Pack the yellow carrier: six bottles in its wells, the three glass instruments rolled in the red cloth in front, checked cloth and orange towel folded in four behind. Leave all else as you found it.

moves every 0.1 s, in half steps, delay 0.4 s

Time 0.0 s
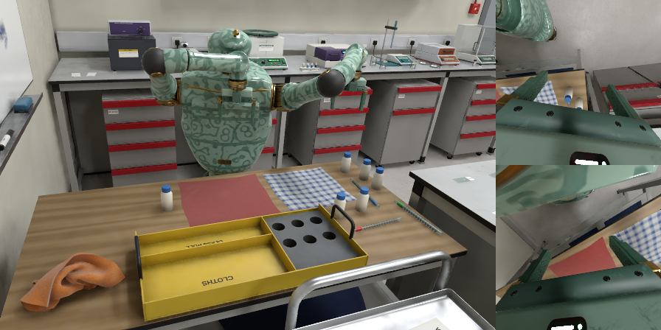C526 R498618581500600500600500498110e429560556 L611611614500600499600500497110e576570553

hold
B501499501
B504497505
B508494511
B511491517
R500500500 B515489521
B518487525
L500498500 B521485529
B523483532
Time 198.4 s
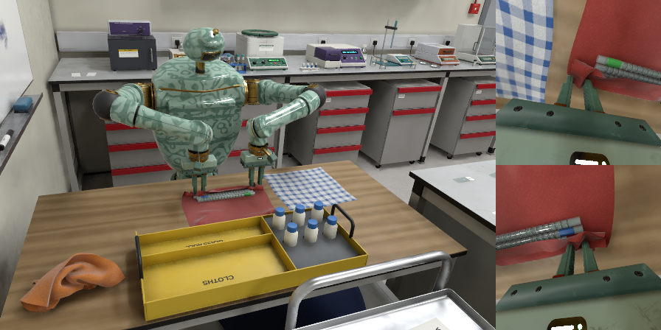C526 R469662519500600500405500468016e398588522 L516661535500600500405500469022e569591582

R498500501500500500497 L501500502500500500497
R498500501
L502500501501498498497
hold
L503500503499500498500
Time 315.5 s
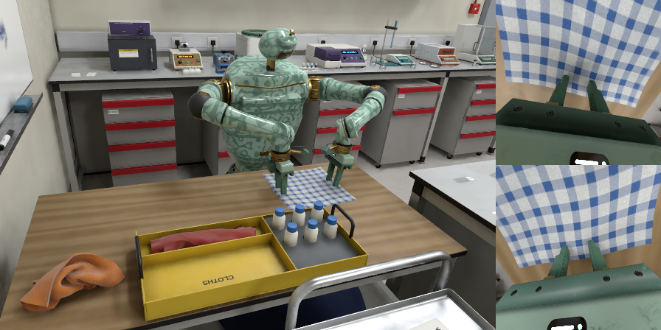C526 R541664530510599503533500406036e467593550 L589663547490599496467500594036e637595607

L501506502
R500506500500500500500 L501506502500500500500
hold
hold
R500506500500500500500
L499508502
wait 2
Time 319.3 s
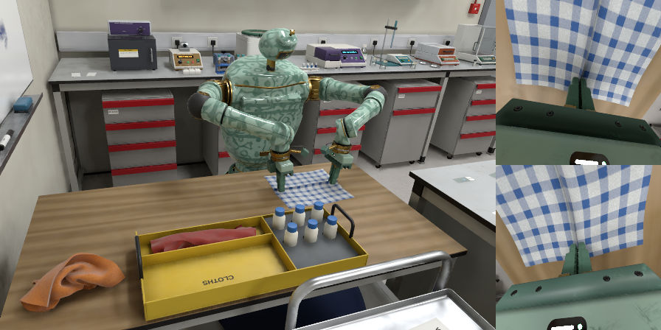C526 R541664530510599503533499405004e467594550 L589663547490599495467501595002e637595607

R500508500500500500504
R500506500
hold
hold
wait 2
R499490498 L502490499
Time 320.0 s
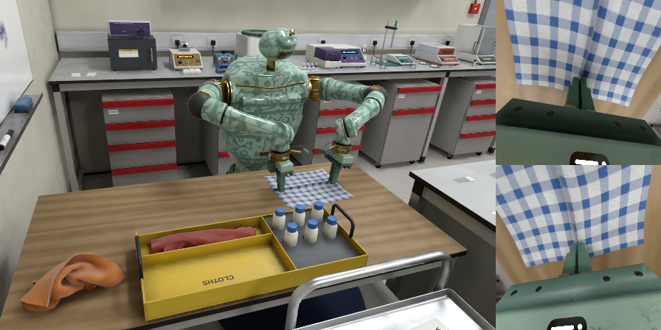C526 R541664530510599503532499405002e467594550 L589663547491599495468502595002e637595607

R501472496 L503472497
R502450493 L504450493
R502436491 L504438491
R502436485498500501500 L507436486
R505438478496500499500 L511438479498500499500
R508442469493500498500 L513442470493500498500
R511444464491500498500 L514444465491500496500
R514450457491500498500 L517448461491500496500
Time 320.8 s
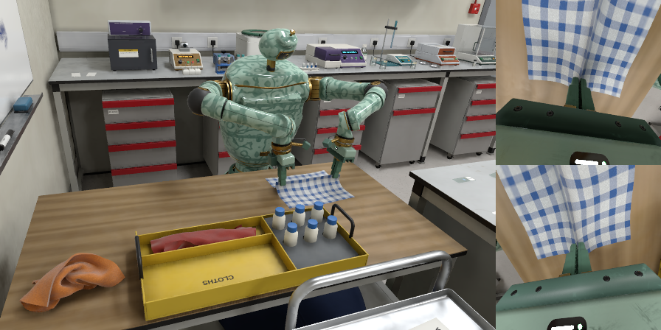C526 R541655529510599502533499405002e467589550 L589654546490599495467501595002e637590607

R515454453491500496500 L517454454491500496500
R517460448489500497500 L520460449491498496500
R516464444487500497500 L521466447488498495500
R515472448489500497500 L520474451488500495500
R514480457491500498500 L518480458491500496500
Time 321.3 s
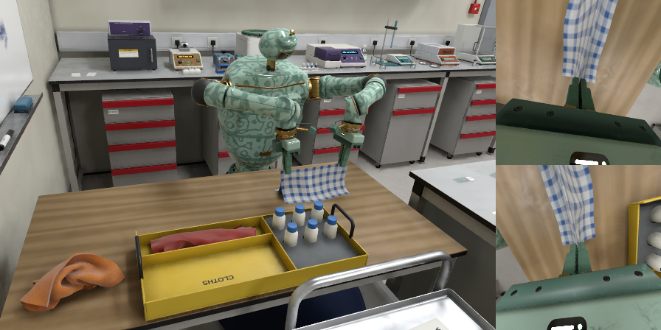C526 R544640520512599497533493406002e470582552 L592639538492599490468507594002e633583607

R508486469493500498500 L512486468493500496500
R505490478494500500500 L509492479
R501494487 L506496490
hold
hold
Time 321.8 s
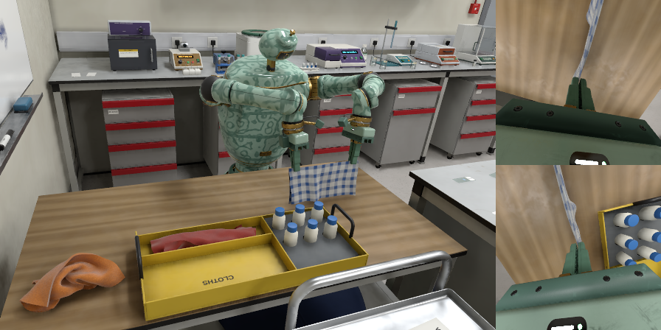C526 R549631507515598489532485407002e478580553 L597631525494598482468515593002e626580603

hold
hold
hold
hold
hold
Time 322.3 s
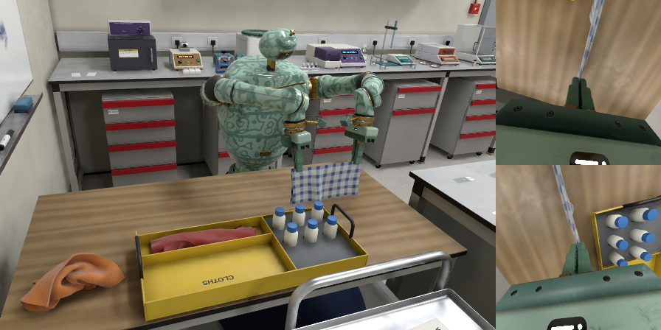C526 R550630504516598487533482407002e480579553 L598629522495598480468518593002e624580602

hold
hold
hold
hold
hold
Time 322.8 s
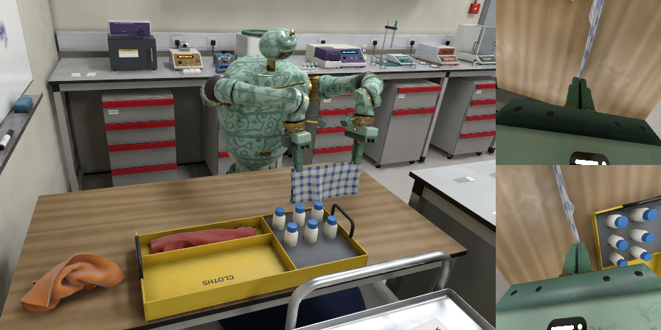C526 R550630504516598487533482407002e480579553 L598629522496598480468518593002e624580602

hold
hold
hold
hold
R494506510496502499500 L499506511495500497500
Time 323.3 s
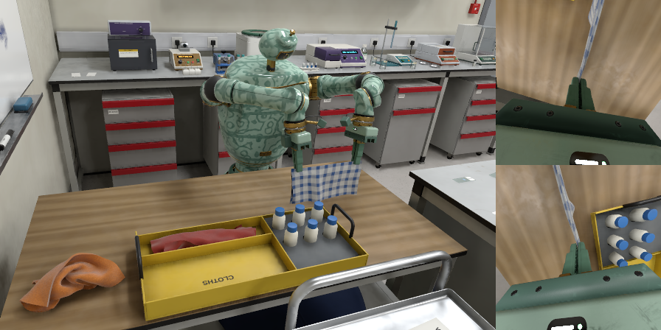C526 R550630504516598487533482407002e480579553 L598629522496598480468518593002e624580602

R491512521493502498500 L495512522493500496500
R487516530491500498500 L492516531491500496500
R485520537489500497500 L489520538488498495500
R483522539489502497500 L488522540488498495500
R484522541489502497500 L486522543488500495500
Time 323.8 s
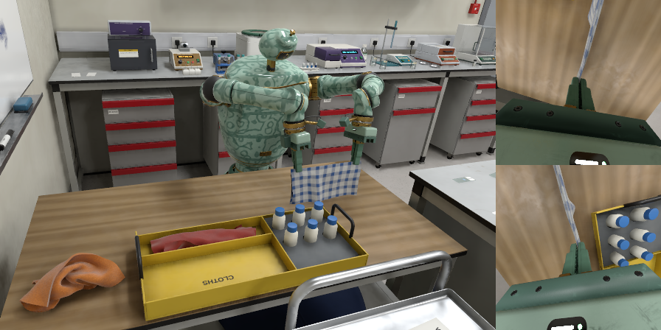C526 R549631505516598485532480407002e479579553 L597630523496597478468520593002e625580602

R483522539489500497500 L486524543488500495500
R485526539489500497500 L488526540489500497500
R485528539489500497500 L487528538491500496500
R485530539489500497500 L487530538491500496500
R485530537489500497500 L487530538491500496500
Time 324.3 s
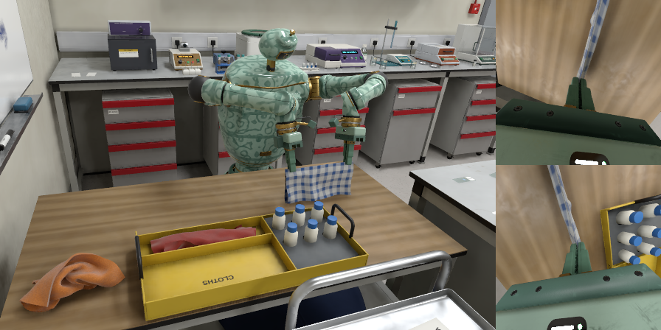C526 R546636515519595476531471409002e467580552 L594636532500595468469531590002e635581609

R485530537491500496500 L487530538491500496500
R487530537491500496500 L487530538491500496500
R487530537489500497500 L489530538488500495500
R487528537489500497500 L489530538488498495500
R485528537489502497500 L487530538491498496500
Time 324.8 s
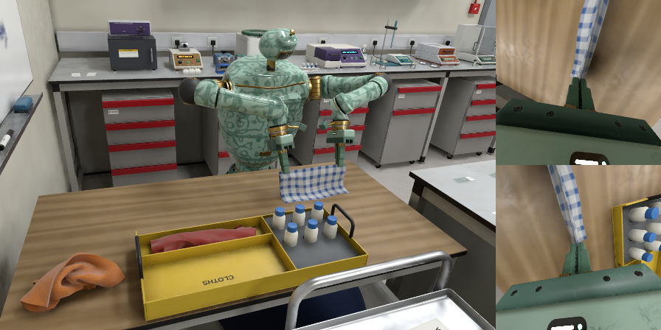C526 R542643524523591466530460413002e459582553 L591643542503591459470540587002e641583614

R485530537491502496500 L487528538491500496500
R487528537491500498500 L487528538491500496500
R487528537489500499500 L487528538491500496500
R487528537489500497500 L489528536490500494500
R488526532491500496500 L490526532491500496500
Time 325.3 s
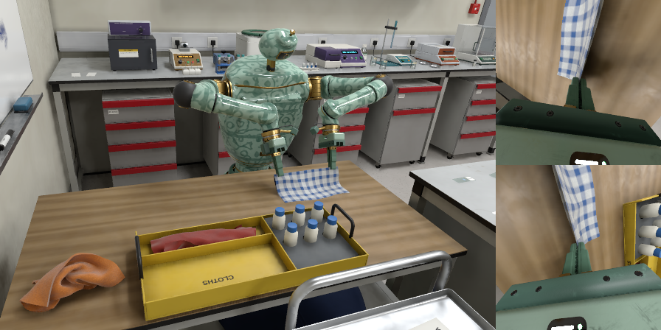C526 R539651534526587458528451417002e454585553 L587651551506587450471549582002e644586616

R490520525493502498500 L491522527493500498500
R493514520494502500500e512502497 L495514520495500497500
R495508514e508496498 L497508513
R496504507 L498504509498500499500
hold
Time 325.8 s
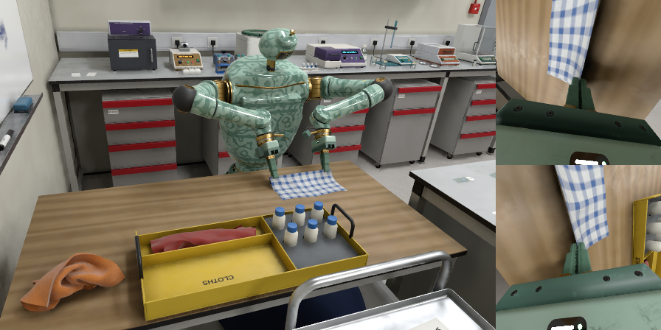C526 R536658542529582450526443422002e453589553 L584658560508582443473557578002e644589615

L501500502
hold
R498498501500500500512 L500498500500498500512
hold
R500498500
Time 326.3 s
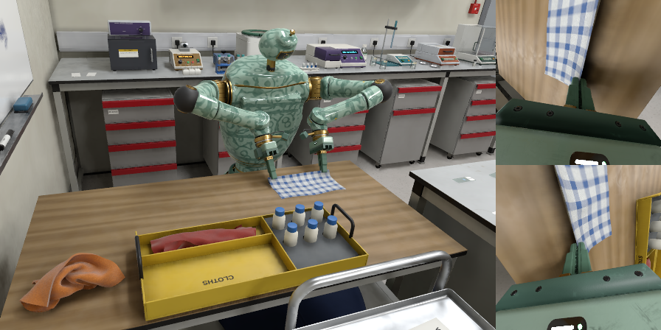C526 R535660545529581449526442423002e455589552 L584660563509580441474559576002e644590615

hold
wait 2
R495496520 L494496516500502500500
R489494536500500500503 L490494532
R489488536508506498500 L489488536505498505500
R494482524517512495500 L494484531511494510504
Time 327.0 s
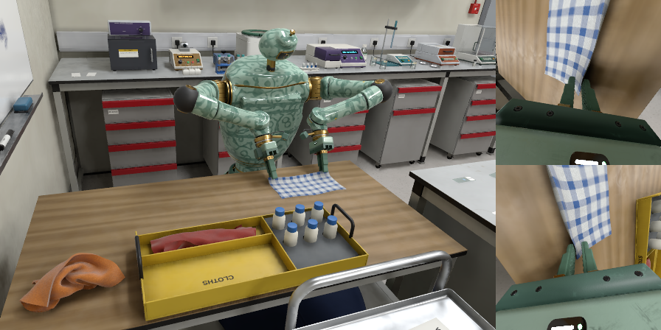C526 R535660545529581449526442423014e454589552 L584660563510580441473559576014e644590614

R501480510525516491500 L500480516516492514500
R503480503527518491504 L504478509519490516500
R504480499527518491500 L505476505519488518500
R504478499527516491500 L505478503519488518504
R504478499529518492500 L507478504519490518500
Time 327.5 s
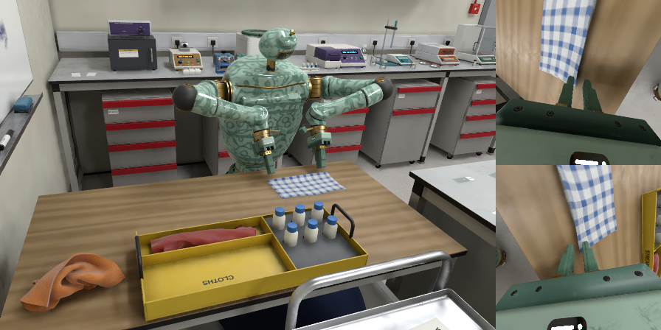C526 R533657551528584454520448417017e453588553 L582657569507583445469554578018e645589616

R504478499529518492505 L507476504517490518500
R504478499527518491500 L507476502517488518500
R504478499527518491500 L505476503519488518505
R504478499527518491500 L503476503519490518500e507496513
R506478498525518491504 L505478505519490516500e507494513
